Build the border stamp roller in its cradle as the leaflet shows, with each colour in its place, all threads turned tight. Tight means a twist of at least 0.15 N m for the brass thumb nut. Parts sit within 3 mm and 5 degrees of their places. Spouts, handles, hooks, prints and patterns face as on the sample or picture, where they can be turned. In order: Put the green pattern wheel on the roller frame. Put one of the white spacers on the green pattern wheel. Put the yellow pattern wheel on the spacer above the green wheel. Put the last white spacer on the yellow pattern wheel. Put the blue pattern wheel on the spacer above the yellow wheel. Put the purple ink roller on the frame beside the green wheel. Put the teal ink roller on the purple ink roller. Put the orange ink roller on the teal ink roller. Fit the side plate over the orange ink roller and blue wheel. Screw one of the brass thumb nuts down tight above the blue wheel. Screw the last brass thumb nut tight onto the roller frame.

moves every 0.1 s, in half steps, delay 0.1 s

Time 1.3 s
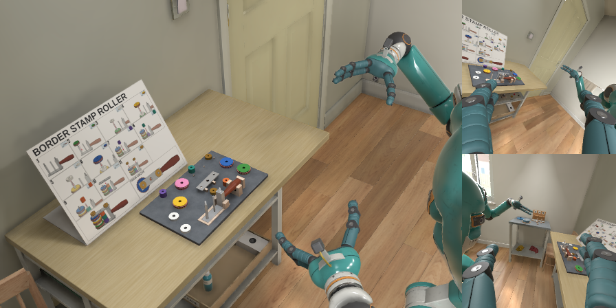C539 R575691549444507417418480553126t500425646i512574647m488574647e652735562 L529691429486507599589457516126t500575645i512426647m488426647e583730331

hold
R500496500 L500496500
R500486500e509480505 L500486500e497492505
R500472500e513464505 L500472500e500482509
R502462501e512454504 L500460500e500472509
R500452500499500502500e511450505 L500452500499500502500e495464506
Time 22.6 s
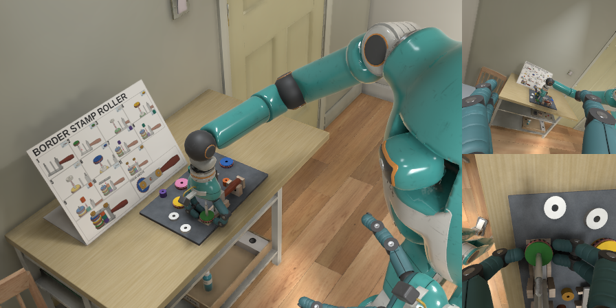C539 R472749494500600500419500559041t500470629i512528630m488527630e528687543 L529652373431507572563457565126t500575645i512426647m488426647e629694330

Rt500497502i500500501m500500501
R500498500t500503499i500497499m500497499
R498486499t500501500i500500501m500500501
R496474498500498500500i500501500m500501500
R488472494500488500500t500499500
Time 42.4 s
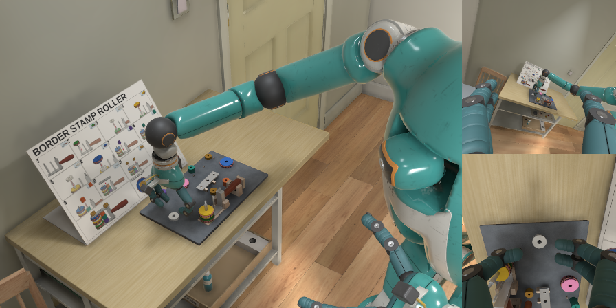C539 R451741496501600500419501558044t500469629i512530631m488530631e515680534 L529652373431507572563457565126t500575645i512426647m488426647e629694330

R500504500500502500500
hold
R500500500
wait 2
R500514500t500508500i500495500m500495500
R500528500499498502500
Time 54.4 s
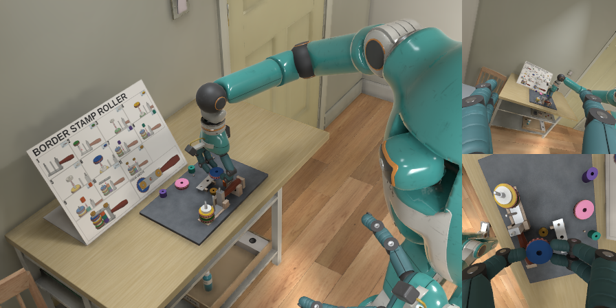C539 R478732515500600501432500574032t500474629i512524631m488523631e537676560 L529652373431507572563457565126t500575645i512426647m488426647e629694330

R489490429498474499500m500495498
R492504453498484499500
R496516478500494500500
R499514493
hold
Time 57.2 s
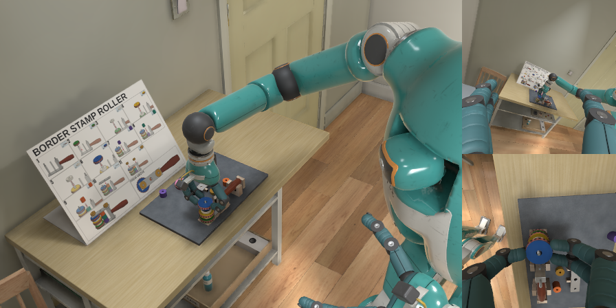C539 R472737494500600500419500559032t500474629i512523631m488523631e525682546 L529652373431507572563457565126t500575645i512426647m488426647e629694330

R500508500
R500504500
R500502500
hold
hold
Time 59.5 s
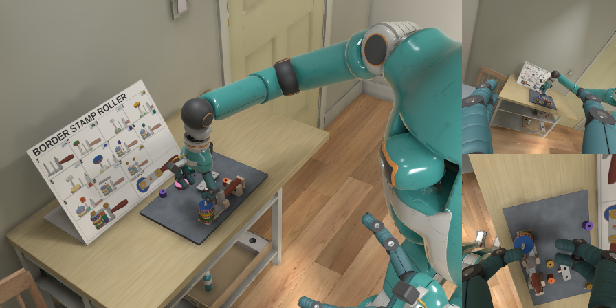C539 R465729500488599502434491575044t500469630i512530631m488530631e526680548 L529652373431507572563457565126t500575645i512426647m488426647e629694330

R453508535503556533500
R453510535503556533500
R453510535502556532500
R454510533501556534500e505522482
R454510533503558533500e499522475
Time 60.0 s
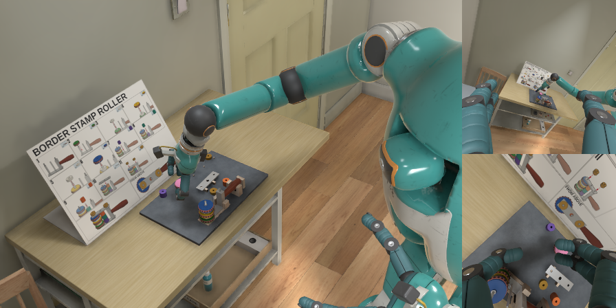C539 R451732510464592518488476596044t500469630i512530631m488530631e529685547 L529652373431507572563457565126t500575645i512426647m488426647e629694330

R455510531503554530500e494522468
R460512527502548528500
R472518520502530519500
R487522509500514509500
R496516504501504503500
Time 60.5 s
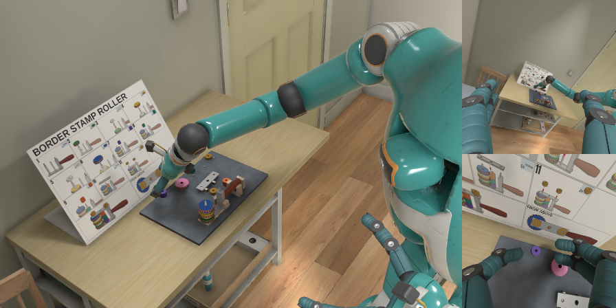C539 R441736517455581537532476592044t500469630i512530631m488530631e528691539 L529653373431507572563457565126t500575645i512426647m488426647e629694330

hold
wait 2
Rt500509504i500492504m500492504
Rt500515503
Rt500516502i500492504m500492504
Rt500512501i500497504m500491504
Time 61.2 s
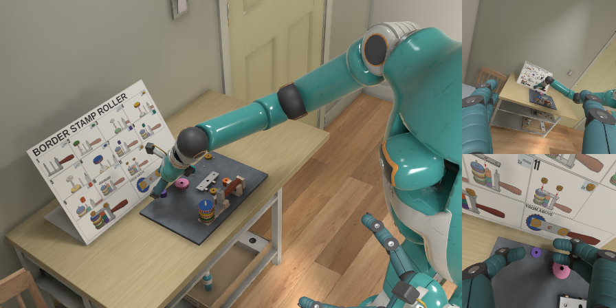C539 R441737518455581537533476591034t500475633i512526634m488526634e529691538 L529652373431507572563457565126t500575645i512426647m488426647e629694330

Ri500500504m500491503
Rt500503501i500503504m500491503
Rt500501502i500504505m500496504
Rt500499502i500505504m500500504
Rt500499503i500505504m500504504
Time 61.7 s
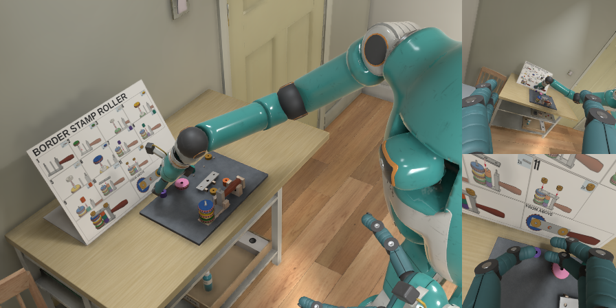C539 R441737518455581537533476591016t500487634i512525640m488515639e529691538 L529652373431507572563457565126t500575645i512426647m488426647e629694330

Rt500498503i500506504m500505505
Rt500498503i500506503m500506504
Rt500496505i500506503m500505504
R500502500t500496504i500503501m500503502
R503514499t500496504i500502501
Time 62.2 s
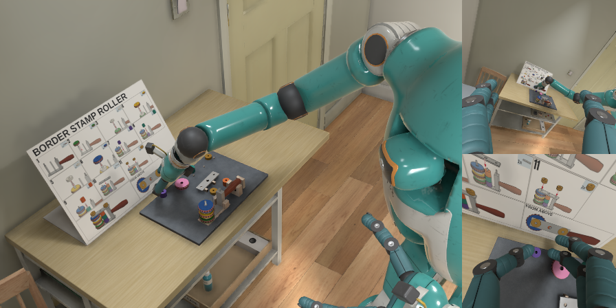C539 R441737518455581537533476591027t500484640i512534646m488521646e529691538 L529652373431507572563457565126t500575645i512426647m488426647e629694330

R504528497500502500500t500496503
R502532496t500495503
R501528498
R500516500
hold
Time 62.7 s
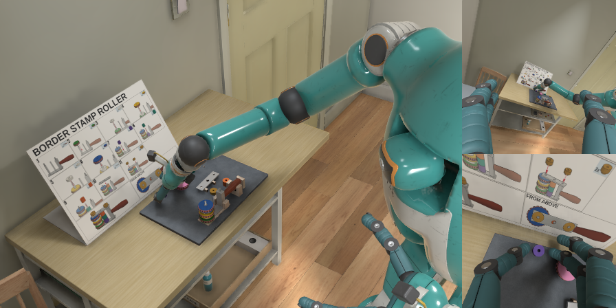C539 R441743517455581538534476591035t500477645i512536646m488523647e530694536 L529652373431507572563457565126t500575645i512426647m488426647e629694330

hold
Rt500506500m500495500
Rt500505501m500496501
hold
Rt500504500m500495500
Rt500502499m500494499
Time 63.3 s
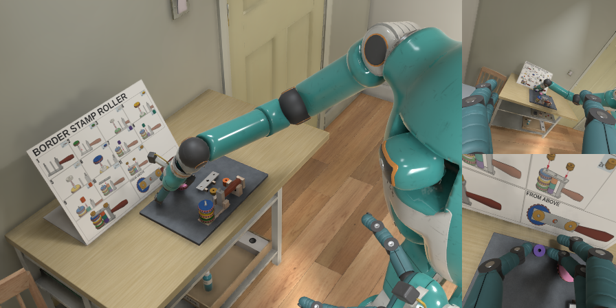C539 R441744517455581538534476591030t500481646i512536646m488520648e530694536 L529652373431507572563457565126t500575645i512426647m488426647e629694330

Rm500494499
Rm500494499
Rm500495499
Rm500495499
Rt500501501m500495500
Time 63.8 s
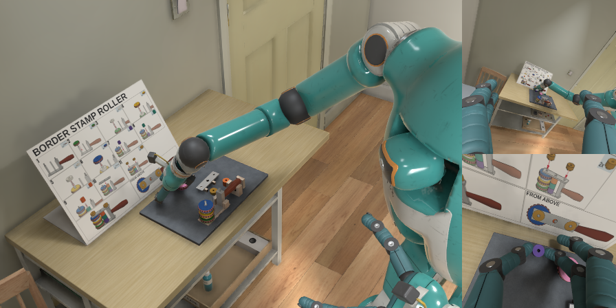C539 R441744517455581538534476591026t500482645i512536646m488514647e530694536 L529652373431507572563457565126t500575645i512426647m488426647e629694330

hold
Rm500495499
Rt500504499m500494498
R500492500t500505498
R502480501500498500500
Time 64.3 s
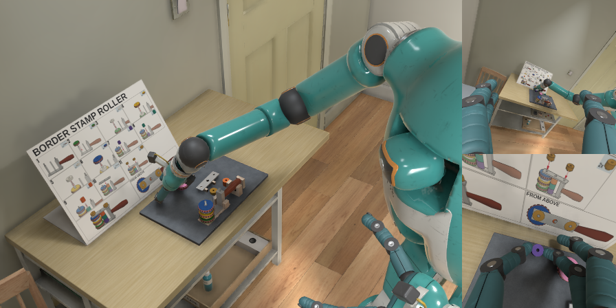C539 R441744517455581538534476591025t500481647i512536646m488512648e530694536 L529652373431507572563457565126t500575645i512426647m488426647e629694330

R508464497500492500500e503486524
R520456492500482500500t500500499m500499499
R534464486500464500500t500501499m500500499
R546478481500446500500m500500499
R548484480500438500500t500503498e550466574
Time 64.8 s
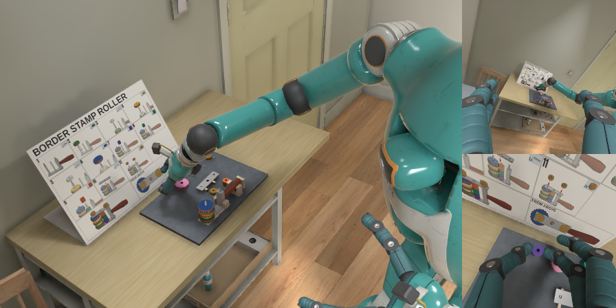C539 R445735515450581530519476595026t500482646i512536646m488513647e533691544 L529652373431507572563457565126t500575645i512426647m488426647e629694330

R549484478500438500500m500498498e547456575
R549484478500438500500t500503499m500496498e542450568
R549484478500438500500e538442562
R549482478500438500500e532434556
R549484478500440500500e523426552
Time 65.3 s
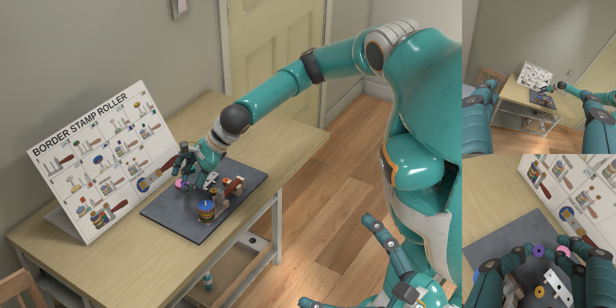C539 R459730508441581497463476590025t500483645i512536646m488513646e546679563 L529652373431507572563457565126t500575645i512426647m488426647e629694330

R548486480500440500500
R547484479500438500500
R541486481500444500500
R539490481500450500500
R527504487498468499500
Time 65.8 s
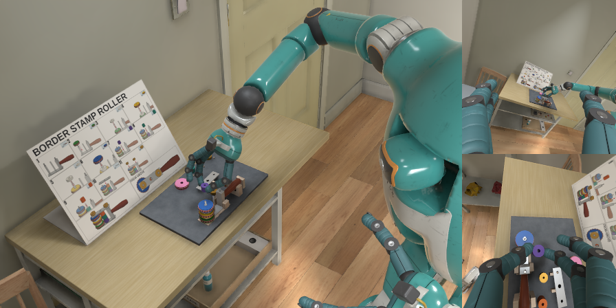C539 R472726502452581466420476555025t500483645i512536646m488513646e548656574 L529652373431507572563457565126t500575645i512426647m488426647e629694330

R514514494498484499500
R505512498
hold
hold
hold
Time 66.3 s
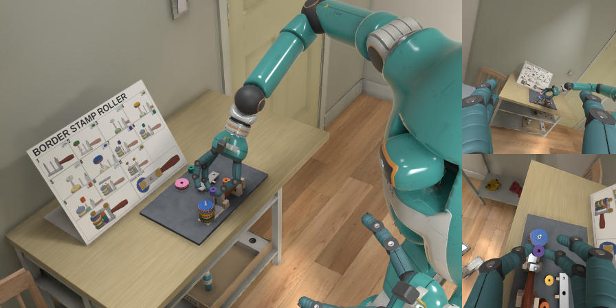C539 R476728500458581458412476542025t500483645i512536646m488513646e547651575 L529652373431507572563457565126t500575645i512426647m488426647e629694330

hold
R496504503
R494508504
R496512503
R500514500
R500514500
R500510500
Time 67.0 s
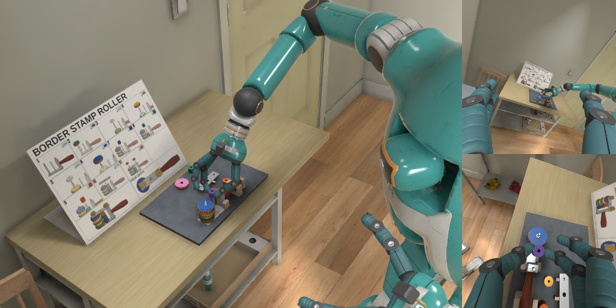C539 R476730500458581458412476542025t500483645i512536646m488513646e547653574 L529652373431507572563457565126t500575645i512426647m488426647e629694330

R500506500
hold
hold
hold
R500514500
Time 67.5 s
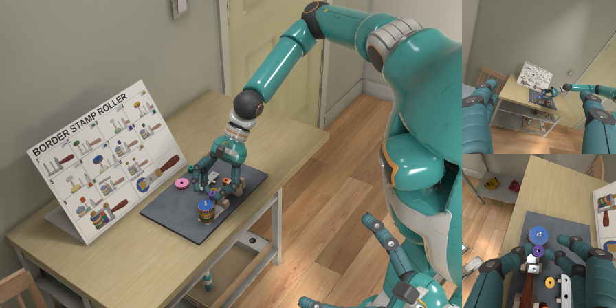C539 R476732500458581458412476542025t500483645i512536646m488513646e547654574 L529652373431507572563457565126t500575645i512426647m488426647e629694330

R500532500
R500542500
R499546502
R499538502
R500524500
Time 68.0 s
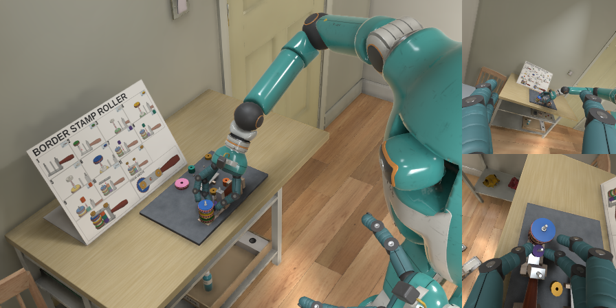C539 R476741500459581458412477542025t500483645i512536646m488513646e548661573 L529652373431507572563457565126t500575645i512426647m488426647e629694330

R500510500
R500504500t500500501m500497500
Rm500496500
hold
Rt500492501m500505500
Rt500494499m500504499
Rt500496498
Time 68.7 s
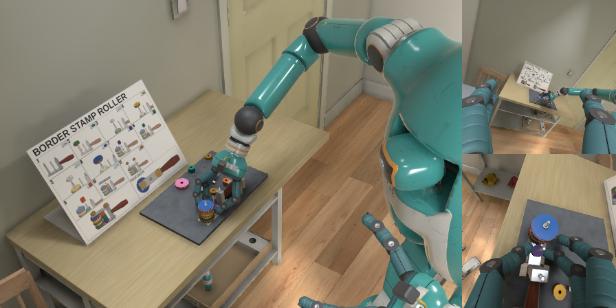C539 R476743500458581458412476542026t500481646i512536646m488513647e548664572 L529652373431507572563457565126t500575645i512426647m488426647e629694330

Rt500496498m500504499
Rt500497500m500505500
Rt500498501m500506500
Rt500500501m500505501
hold
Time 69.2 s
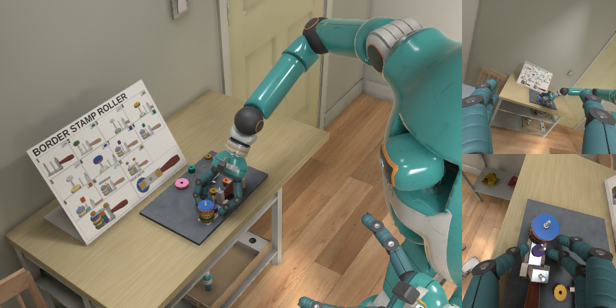C539 R476743500458581458412477542036t500475645i512536646m488520646e548664572 L529652373431507572563457565126t500575645i512426647m488426647e629694330

hold
hold
R500486500
R500468500
R500446500
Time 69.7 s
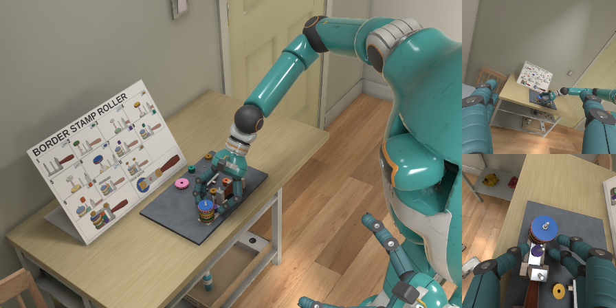C539 R476741500458581458412476542036t500476645i512536646m488523647e548663572 L529652373431507572563457565126t500575645i512426647m488426647e629694330

R499430502500502500500e493438514
R495434513500514500500
R489452526500528500500
R484480541500544500500
R479502550500556500500
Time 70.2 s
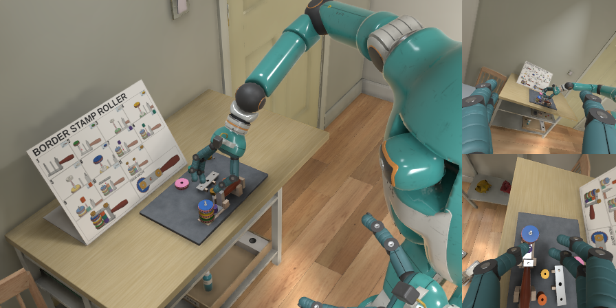C539 R474726504452581465420476555036t500476645i512536646m488523647e549652575 L529653373431507572563457565126t500575645i512426647m488426647e629694330

R477512554500562500500
R477514554500562500500e522566484
R476512553500562500500
R476512553500562500500
R476514553500562500500
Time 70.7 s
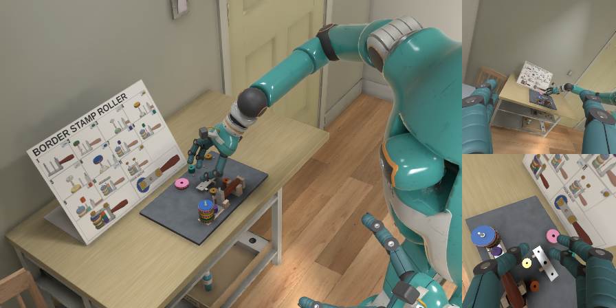C539 R467729520441581497464477590036t500476645i512536646m488523647e557670572 L529652373431507572563457565126t500575645i512426647m488426647e629694330

R475514554500562500500e484550465
R475512554500562500500e473542464
R476512553500562500500e468540461
R477514549501558498500e466536460
R478512543503550499500e467528463
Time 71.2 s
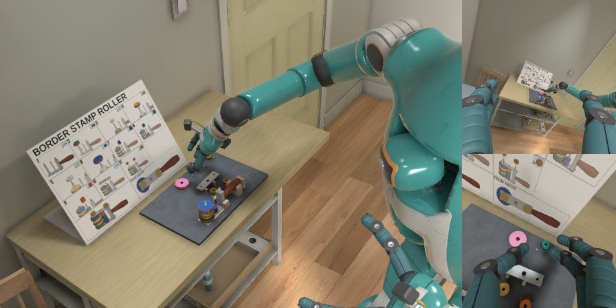C539 R461733536450581530520477595036t500476645i512536646m488523647e552683563 L529653373431507572563457565126t500575645i512426647m488426647e629694330

R486520529502532501500e480520474
R494524512500514500500
R499514506
hold
hold
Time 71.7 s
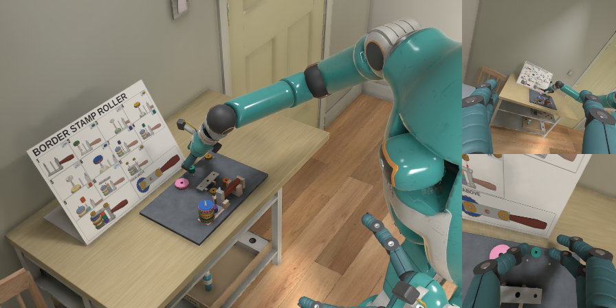C539 R459737542458581541539476589036t500476645i512536646m488523647e547688557 L529652373431507572563457565126t500575645i512426647m488426647e629694330

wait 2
R501514498
R502528496
R501532498
R500526500
R500516500
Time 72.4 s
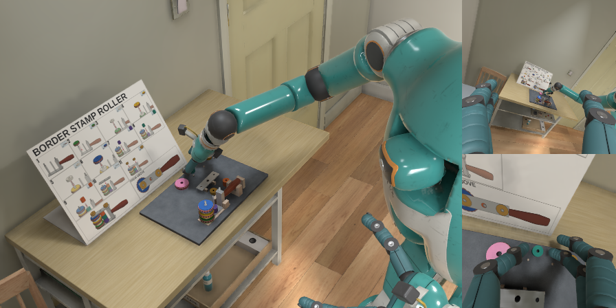C539 R459742541457581541539476589036t500476645i512536646m488523647e548690555 L529652373431507572563457565126t500575645i512426647m488426647e629694330

hold
Rt500500501
Rt500499501
Rm500496500
Rt500505501m500496501
Rt500504501
Rt500504501m500495500
